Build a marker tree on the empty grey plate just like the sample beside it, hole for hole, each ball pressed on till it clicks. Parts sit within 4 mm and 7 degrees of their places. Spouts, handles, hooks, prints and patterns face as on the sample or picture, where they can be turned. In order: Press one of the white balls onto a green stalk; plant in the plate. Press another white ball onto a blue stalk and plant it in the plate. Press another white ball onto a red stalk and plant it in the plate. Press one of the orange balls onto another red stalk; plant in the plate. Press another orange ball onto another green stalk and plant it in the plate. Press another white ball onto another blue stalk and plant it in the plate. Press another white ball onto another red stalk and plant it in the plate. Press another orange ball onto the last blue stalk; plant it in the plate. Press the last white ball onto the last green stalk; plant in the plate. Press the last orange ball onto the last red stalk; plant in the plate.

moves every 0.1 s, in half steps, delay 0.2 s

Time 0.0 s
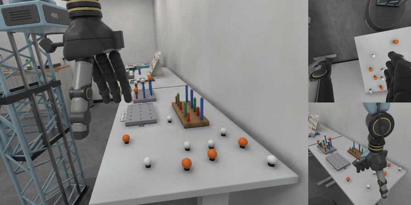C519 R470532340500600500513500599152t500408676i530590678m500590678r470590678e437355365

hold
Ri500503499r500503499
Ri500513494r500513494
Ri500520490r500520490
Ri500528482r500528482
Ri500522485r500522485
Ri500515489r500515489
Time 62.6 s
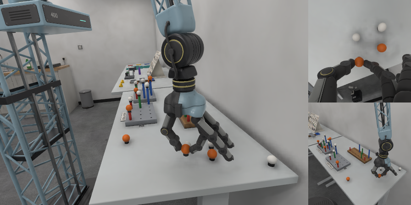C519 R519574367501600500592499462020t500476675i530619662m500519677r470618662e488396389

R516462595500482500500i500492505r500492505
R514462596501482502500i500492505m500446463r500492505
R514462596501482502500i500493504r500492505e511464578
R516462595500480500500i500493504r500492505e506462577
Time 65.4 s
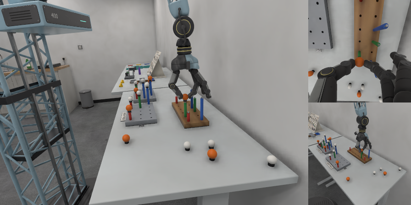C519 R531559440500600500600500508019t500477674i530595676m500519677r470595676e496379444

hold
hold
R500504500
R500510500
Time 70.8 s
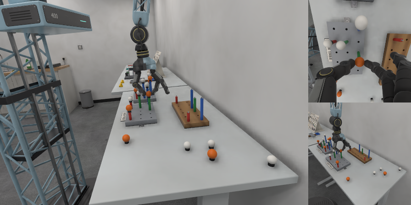C519 R488560470505600501600495507024t500476674i530595676m500523677r470595676e493376465

R499474498t500490501i500516491m500509500r500517491
R503464497t500493501i500521488m500507500r500520488
R512466482t500497501i500518487m500502500r500516489
R522478461t500500501i500513491r500513490
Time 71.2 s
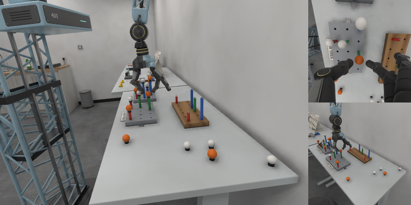C519 R488556470505600501600495507038t500468675i530606670m500530677r470607670e492373465

R539490438i500506494r500509492
R551500422501500502500i500503497m500500501r500506495
R555506414i500505496
R557510412499500502500
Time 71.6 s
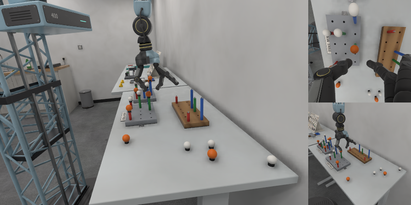C519 R494552460505600501600495507040t500467676i530620661m500530677r470622659e489367458

R556512410i500508493
R556512410i500505496
R554512411500500500500
R555512412r500501500
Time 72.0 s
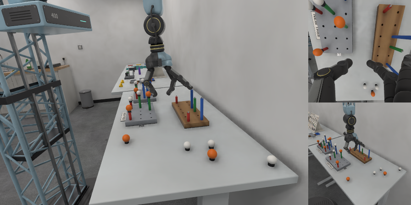C519 R506554442503600501600497507040t500467676i530623658m500531678r470624657e491369443

R557512414500500500500
R559512413
R557512412499500502500
R554512411
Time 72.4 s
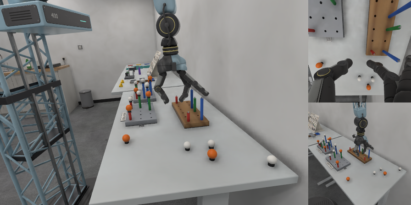C519 R518557423502600501600498508040t500467676i530625657m500531678r470625657e492374427

R557514412
R555516412e505540451
R555520412
R554528417500500500500
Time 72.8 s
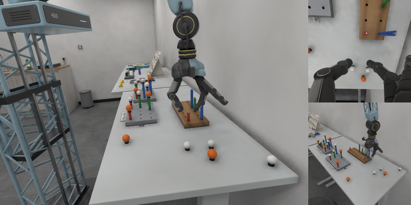C519 R530560404501600500600499508040t500467676i530625657m500531678r470624658e492380415

R550540424
R542548435
R528548457
R513542480498500499500
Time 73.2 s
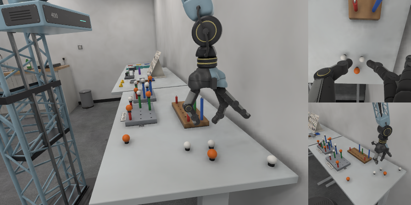C519 R541567386500600501600500508040t500467676i530625657m500531678r470624658e494391405

R503524495
R500508500
hold
hold
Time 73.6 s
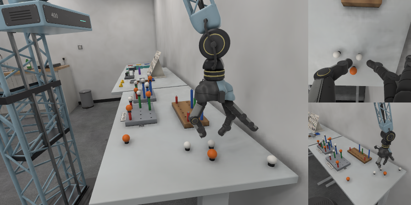C519 R544574382500600500600500508040t500467676i530625657m500531678r470624658e496401401

R498510501t500503500m500496500
R498520501t500504499i500499501m500493498
R498530499t500516495i500495504m500474491r500498502
R498532499t500502500i500499500m500498500r500501499
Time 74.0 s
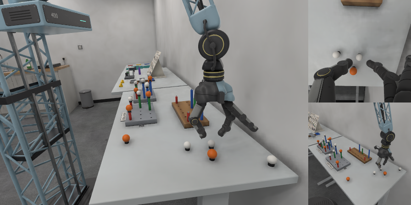C519 R544575382500600500600500508038t500468676i530625657m500529678r470624658e496402401

R498528501t500507499i500499501m500491498r500500499
R502520501t500496502i500503497m500512504r500502498
R501514502r500503497
Ri500501499r500503497
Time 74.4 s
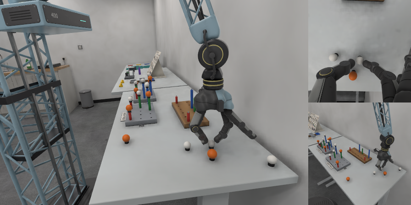C519 R543581382500600500600500508019t500475674i530623658m500518676r470622660e497407400

R499502498r500505496
hold
R500500500r500504496
Rr500501499
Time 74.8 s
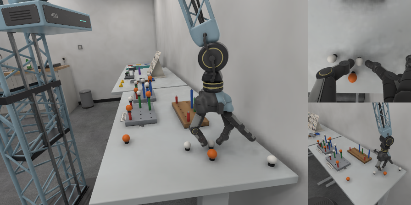C519 R543583382500600500600500508030t500473675i530625657m500526678r470623659e497409400

Rt500500501m500499500
R498500501t500504500m500496500
hold
Rt500505500m500496500
Rt500504500m500496500
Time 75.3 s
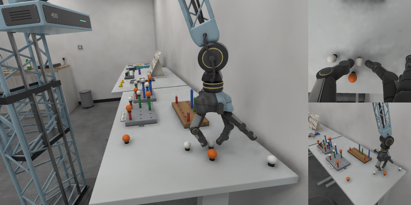C519 R543583382500600500600500508029t500473676i530625657m500525678r470625657e497409400

Rt500504500m500496500
R501498502t500504500m500496500
R500484508t500506498i500499501m500490497r500499501
R500466516t500519492i500494505m500471486r500495505
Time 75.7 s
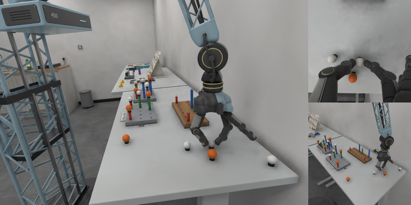C519 R543583382500600500600500508020t500478676i530625657m500521678r470625657e497409400

R502448537t500530484i500493506m500455473r500493506
R504442559t500534481i500492506m500451468r500492506
R506438575t500535480i500492506m500450466r500490507
R506438581t500535480i500492506m500448464r500493505
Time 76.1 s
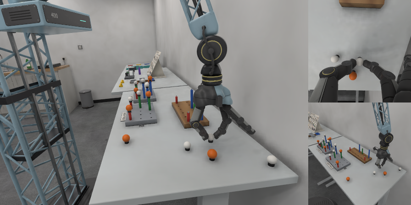C519 R543577386501600500600499508015t500480675i530621660m500518677r470621660e497403403

R506440581i500492505r500497502
R506442581i500492505r500501500
R506442581i500492505
R506444581501500502500i500492505
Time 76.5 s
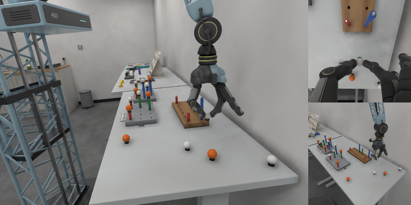C519 R545563403501600500600499508014t500481674i530611667m500518677r470606671e497389416

R505450579i500492505r500499500
R506458575i500491504r500497502
R506474559i500493503r500496502
R505490540i500495502r500495503
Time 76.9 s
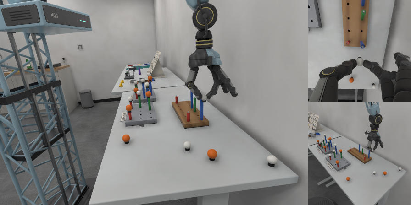C519 R546552420501600500600500508014t500481674i530602673m500518677r470608670e495379430

R501498520r500497501
Rr500497502
hold
Rr500496502
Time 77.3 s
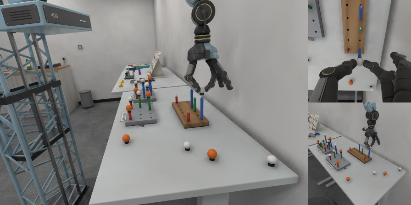C519 R547548429500600500600500508014t500481674i530595676m500518677r470603673e495376437

R500502500r500499500
R500506500
R499510498r500499500
R499512498
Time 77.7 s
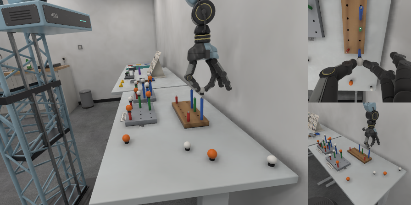C519 R547548429500600500600500508014t500481674i530595676m500518677r470599675e495376437

R499512498r500496501
R500512500
R500512500r500497501
hold
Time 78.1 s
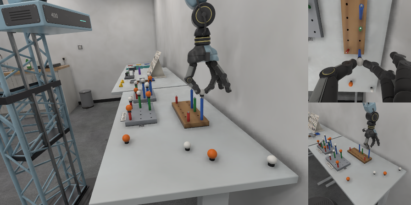C519 R547551429500600500600500508014t500481674i530595676m500518677r470598675e496378437

hold
hold
hold
R500506500
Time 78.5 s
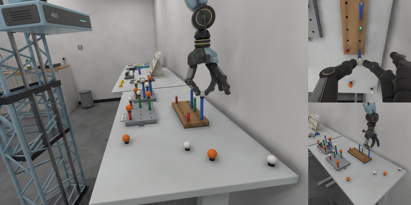C519 R547552429500600500600500508014t500481674i530595676m500518677r470595676e496379437

R500512500
R500514500
R498520501
R498524501
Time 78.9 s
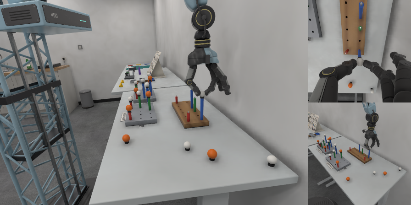C519 R547553429500600500600500508014t500481674i530595676m500519677r470595676e496380436

R498526499
R498528499
hold
hold
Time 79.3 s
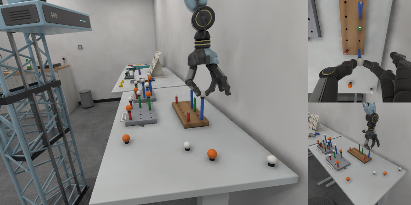C519 R547553429501600500600499508014t500482673i530595676m500519676r470595676e497380436

hold
R494504502
R494480502
R492448502
R484418502
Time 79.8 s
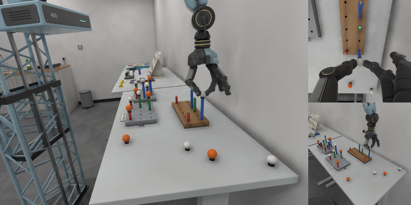C519 R547553429501600500600499508014t500481674i530595676m500519676r470595676e496380436

R458424507
R437446513
R416470519
R400486521
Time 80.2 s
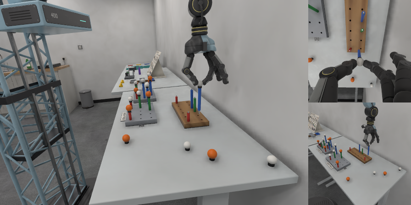C519 R543540430501600500600499508014t500481674i530595676m500519676r470595676e490368437

R390500524
R392510523
R394514523
R392516523
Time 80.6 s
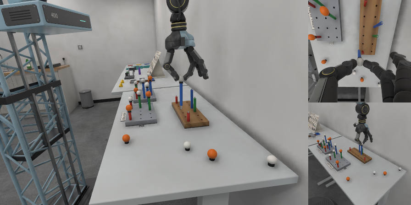C519 R523536434501600500600499508014t500481674i530595676m500519676r470595676e483358439

R392518523
R394520523
R398522522
R406524519
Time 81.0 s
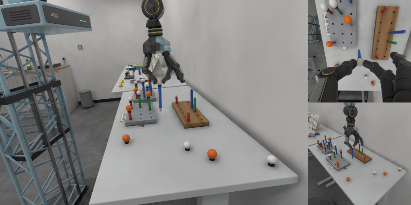C519 R500539439501600500600499508014t500481674i530595676m500519676r470595676e482356441

R428526516501500502500
R453526511
R478516504
R492506500501500502500
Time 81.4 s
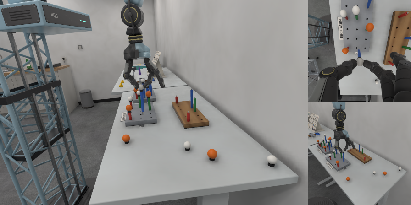C519 R481544444501600500600499508014t500481674i530595676m500519676r470595676e485359442

hold
R500498500
R500500500
R498504499501500496500
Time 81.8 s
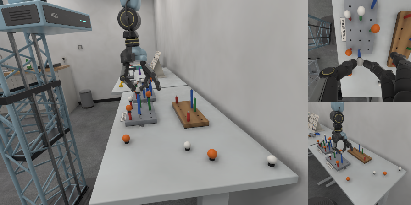C519 R478546444500600500600500508014t500481674i530595676m500519676r470595676e487362442

R498510499502500491500
R498510499
R499510498
R500510500
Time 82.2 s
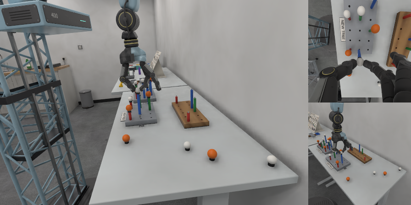C519 R477547444503600501600497508014t500481674i530595676m500519676r470595676e487363441

R498510501
R500510500
R500510500
R500510500
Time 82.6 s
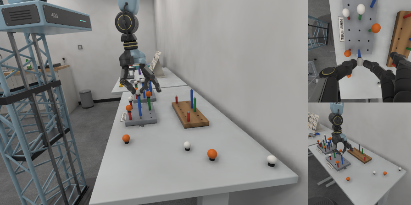C519 R477550444503600501600497508014t500481674i530595676m500519676r470595676e489366440

R500510500
R500510500
R500508500
R500508500
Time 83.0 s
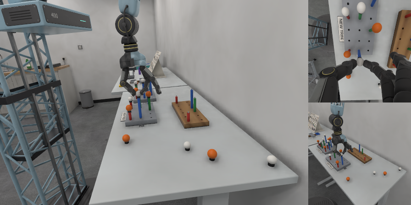C519 R477552444503600501600497508014t500481674i530595676m500519676r470595676e490368440

R500510500
hold
hold
hold
